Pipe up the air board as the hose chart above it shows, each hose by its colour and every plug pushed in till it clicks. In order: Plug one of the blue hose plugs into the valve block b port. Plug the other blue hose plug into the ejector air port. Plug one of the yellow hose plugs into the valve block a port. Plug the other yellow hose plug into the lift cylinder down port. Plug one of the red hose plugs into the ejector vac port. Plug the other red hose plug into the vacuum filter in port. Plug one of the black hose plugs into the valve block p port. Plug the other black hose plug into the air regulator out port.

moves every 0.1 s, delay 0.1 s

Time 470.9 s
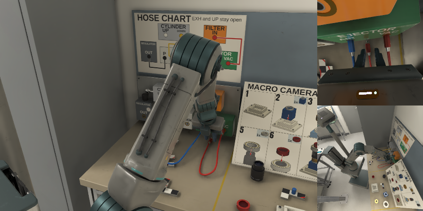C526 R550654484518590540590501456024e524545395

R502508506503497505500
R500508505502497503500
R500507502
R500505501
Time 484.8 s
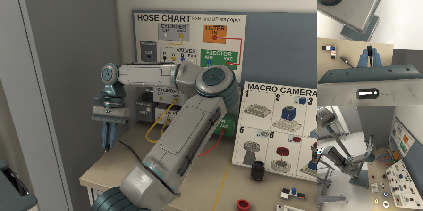C526 R457622435484591461404495529013e538565407

R491451509503514504500e497482484
R492450508503514503500e496482485
R492450508503514503500
R492451509503514503500
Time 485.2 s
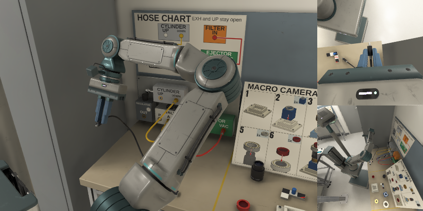C526 R454600439471591470413488548013e536557400

R492451509503514503500
R492451508503514502500
R492451508504515502500
R493451510504516502500
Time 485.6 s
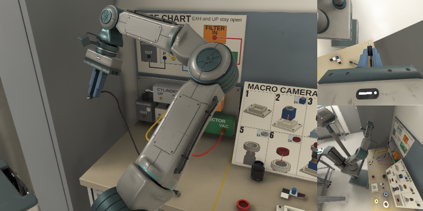C526 R450579443463591482426483565012e531548393

R494453511503517502500
R495459512503518502500
R497465512503518501500
R500471512503519501500
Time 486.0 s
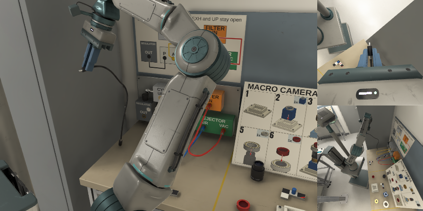C526 R448560448458590497446478581012e524540386

R501476513502519501500
R502481513501519501500
R503484513501519501500
R504487513501520500500
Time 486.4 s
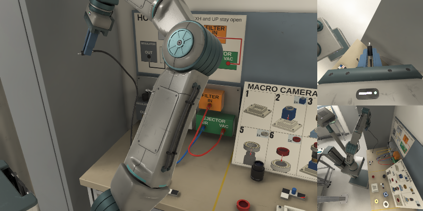C526 R449551453457590511472475593012e518535380

R505490513501520500500
R506492514501519500500
R506494513501519501500
R506496513501519501500
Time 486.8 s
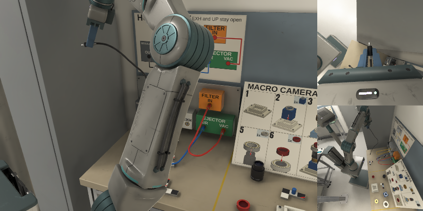C526 R451548459462589524500474597012e512531375

R506497513500519500500
R507497514500519500500
R507497513501519501500
R508497513501519501500
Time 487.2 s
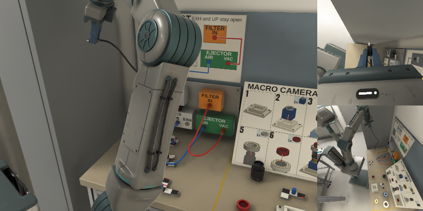C526 R453547465469589534528474592012e506528371

R507497513501520500500
R506497514501520500500
R506497513500519500500
R507497513501519501500
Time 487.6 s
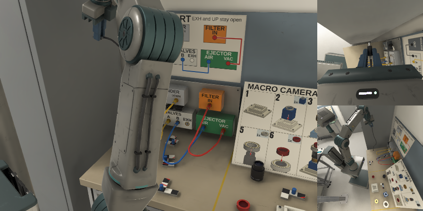C526 R456545471480588542554474580012e498525370

R508497513501519501500
R508497512501519500500
R509498513501519500500
R510498513501519500500
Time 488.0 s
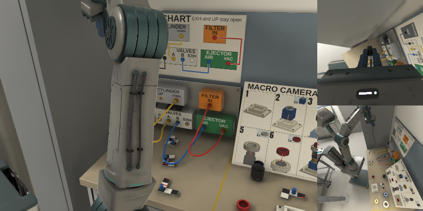C526 R459544477492588548575474561012e492525372

R511498512501519500500
R512499512501520500500
R513500511501520499500
R514500511502519499500
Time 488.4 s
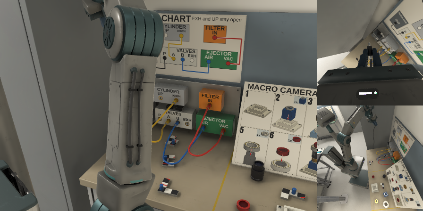C526 R464544483506587549589473536012e491526378

R515500510502519499500
R517500509501519499500
R518501509501519499500
R519502509501519498500
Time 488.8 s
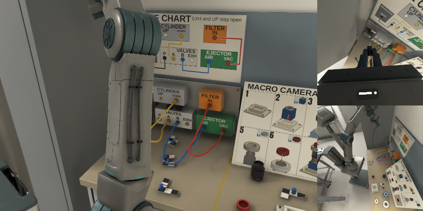C526 R471544487521586547595472509012e490528384

R521502508501519498500
R523503508501519498500
R524504507501519497500
R525505507501519497500
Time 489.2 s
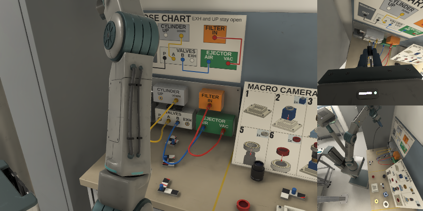C526 R481546491537584540593468481012e488531392

R526506507500519497500
R527510507500519497500
R526515507500519497500
R526523506500519497500e505513519
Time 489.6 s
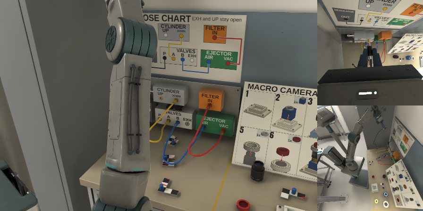C526 R492550495550582528582465455012e487536401

R525531506499518497500e507512517
R520540505499514497500e508508510
R512546503499510498500e508504504
R506548500499505498500e509501499
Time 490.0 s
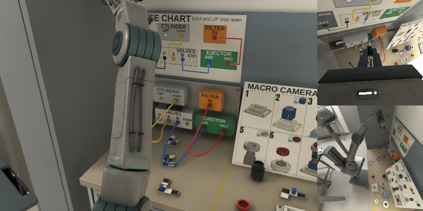C526 R500567497558580515569461439012e490540406

R502549500
R499550501
R498550502500498501500
R497550503500497502500
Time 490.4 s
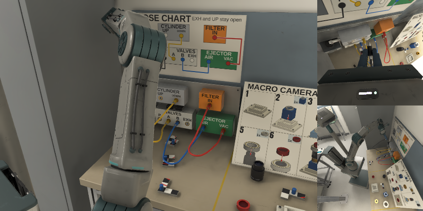C526 R500589498559579515569460439012e494540405

R497550502500496502500
R497550503500494502500e510506506
R496550505500493502500
R495550506500493503500
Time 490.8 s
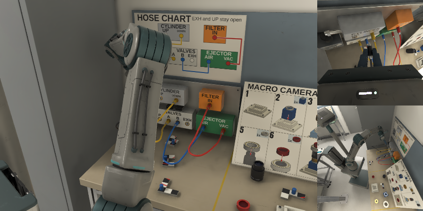C526 R499611499556581519574462445012e497542408

R494550506501492504500
R495550506501491504500
R496549507500491503500e511514513
R497545509500492503500e511516515
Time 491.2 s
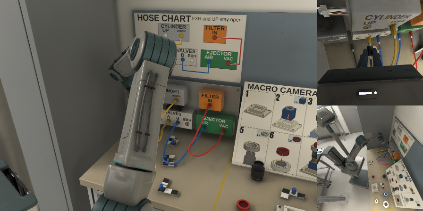C526 R496633502549583526582466455012e500547413

R498540509500493503500e509516514
R501529510501495502500
R503518510
R502508506500499501500
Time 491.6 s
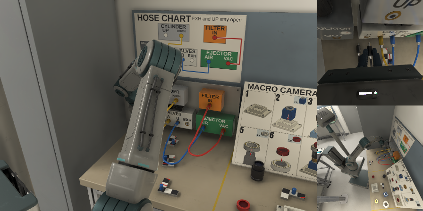C526 R496646506544585529586469461012e503553419

hold
R500499500
hold
hold
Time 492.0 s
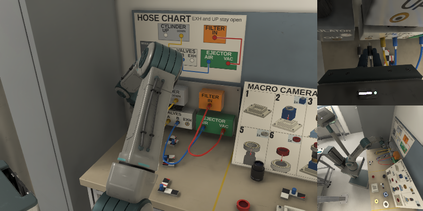C526 R496647506544585530587469461012e503554419

R501499502
R502499504
R502500505
R502500505
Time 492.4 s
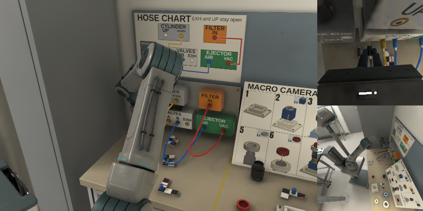C526 R497647508544585529587469461012e503555420

R502500505
R503500505
R503499506501500500500
R503499507
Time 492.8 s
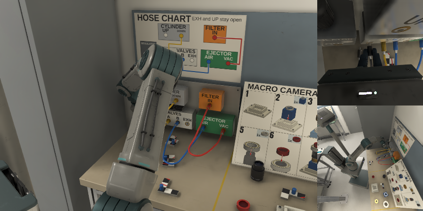C526 R498647510544585529587469461012e503556421

R504499508501500499500
R504499509
R505499510
R506499511
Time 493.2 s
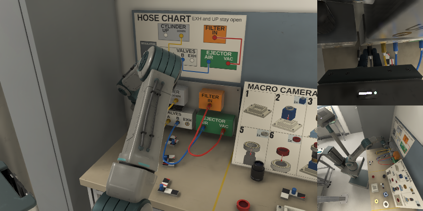C526 R498647511544585528586468461012e503557422

hold
hold
R502499504
R501499502503499500514
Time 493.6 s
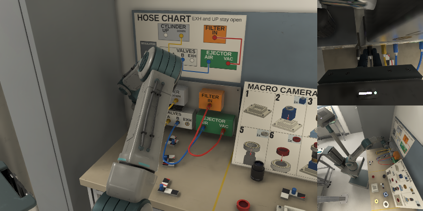C526 R498647511544585528586468461012e503557422

R501499501
hold
hold
R499499500500500499500
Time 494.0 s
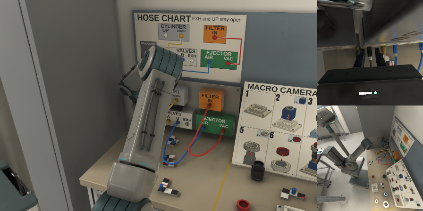C526 R499646512544585530587469461026e503557422

R496493498499501499500
R491486496498501500500
R485478494499501502500
R482477495501502504495
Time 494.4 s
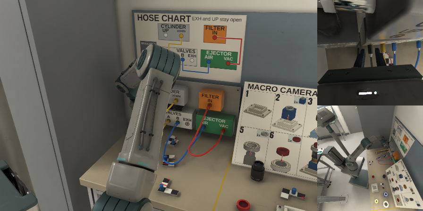C526 R495641510544585528586469460026e501554420

R482491500503505507500e501498498
R485509506504507510500
R492521507504505508500
R496524503503503505500
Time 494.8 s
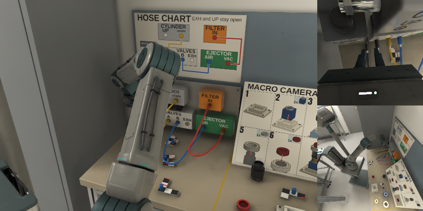C526 R489642511536589529586481452021e502555421

R499521500502502503500
R501516500
R501508499
R500502499
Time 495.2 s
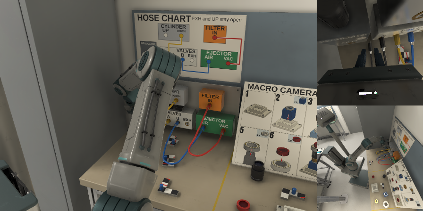C526 R489649511534589530585484450021e502557423

hold
hold
R504507504501499500500
R507514507
R507517506501499500500
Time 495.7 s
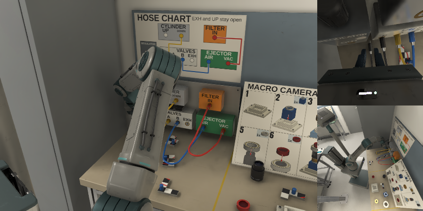C526 R490651512534589531586484451021e503559424

R504516503
R502512500
R501509500
hold
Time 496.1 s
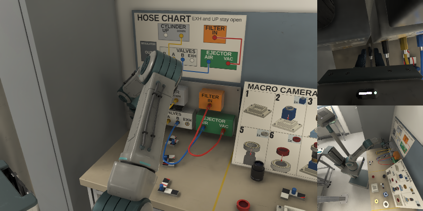C526 R491658513534589531586485451021e503562426

hold
R500501500500500500479
hold
hold
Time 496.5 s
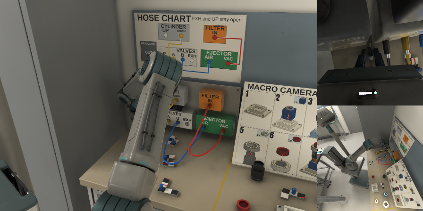C526 R491658513534589532586485452012e503562426

R501500499
hold
hold
hold
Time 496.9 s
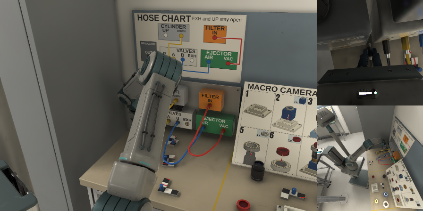C526 R491658513534589532586485452012e503562426

R496494493e502495495
R490486488500499501500
R480478496503496504500
R472475506506494507500
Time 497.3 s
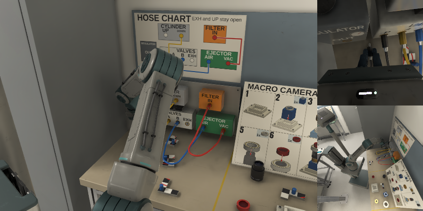C526 R487653511530589534588488453012e503558422

R472477506506494508500
R477481501505495507500
R490491504503497505500
R501501510
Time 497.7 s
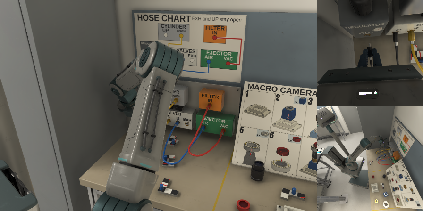C526 R478645512519589542591500459012e504554419

R505504509
hold
hold
hold
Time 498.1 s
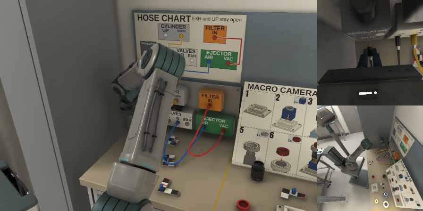C526 R479646514518589542591500460012e504555420

hold
R500500500
R501500502
R502500504500499500500
R503500505
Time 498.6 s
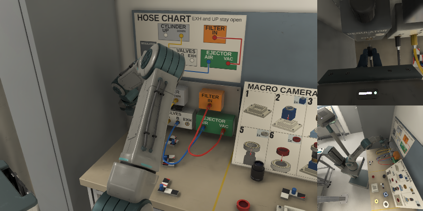C526 R479646515518589542591500460012e505556420

R503500505
R502500505
R502500505
R503500505
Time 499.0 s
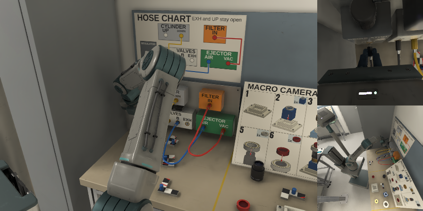C526 R480646517518589542592500460012e505557421

R503500506
R504500507
R504500509
R505500510
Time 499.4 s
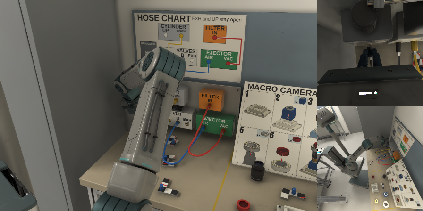C526 R480646518518590541592500460012e505559422

R505500511
hold
hold
R502500504e502501500
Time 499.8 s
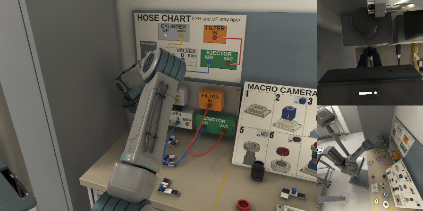C526 R481646519518590540592500460012e505559423

R501500502502500499514
hold
R500500501
hold
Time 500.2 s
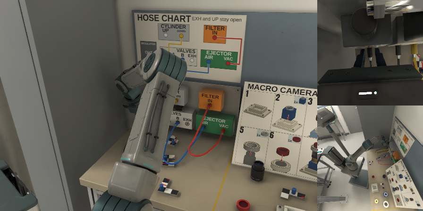C526 R481647520519589541592500460026e506559423

R499498499
R498491496499499500500
R496481490
R492470483499500501500
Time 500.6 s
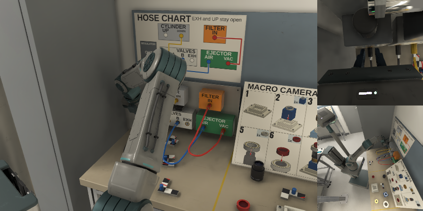C526 R481644519518589541592499461026e505557421

R489464476499500501524
R487463469499500500500e496473473
R485466464498501500500e495472470
R484467462497501500500e493473469
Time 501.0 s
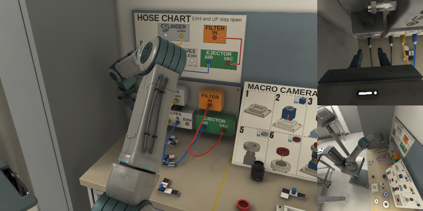C526 R476629507518590540592499461050e504545409

R484466462496501500500e492476469
R484466462495500501500
R485466464495500503500
R486470467495500504500
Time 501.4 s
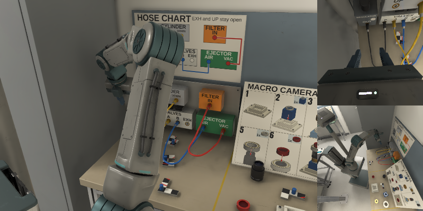C526 R470614491517592535592498460050e501535395

R488474471495500503500
R491481478496500503500
R494487485497500502500
R498494492498500501500
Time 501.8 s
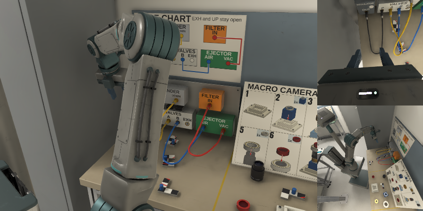C526 R466604480513595530592500460050e499530386

hold
R500500500
hold
hold
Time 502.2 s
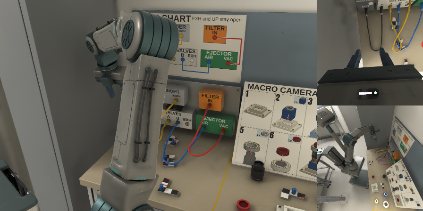C526 R465603478513595529592500460050e498530385

hold
hold
hold
hold
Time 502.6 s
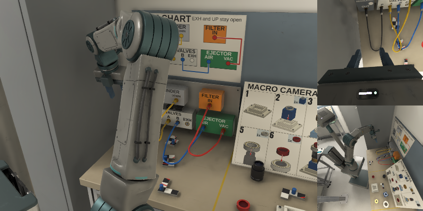C526 R465603478513595528592500460050e498530385

hold
hold
hold
hold
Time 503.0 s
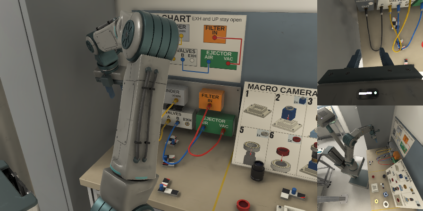C526 R465603478513595529592500460050e499530385

done
